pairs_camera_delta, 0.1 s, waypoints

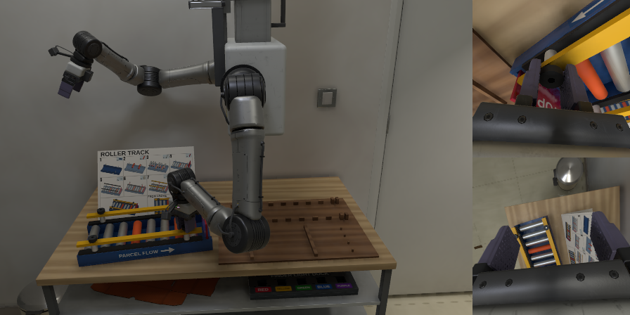R -583 -237 1349, -47 82 31, -3 -37 93, 94. L -173 234 1317, 3 93 38, -80 -20 56, 28. Base. Camera 810, -3 -93 -37

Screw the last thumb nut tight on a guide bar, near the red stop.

R: position x=+0 y=+0 z=+0 rotation rx=+0.3 ry=+0.0 rz=-0.2 | L: position x=-1 y=+0 z=+0 rotation rx=+1.0 ry=+33.3 rz=+13.5 grip=-5 | base forward=+0 left=+0 turn_left=+0.0
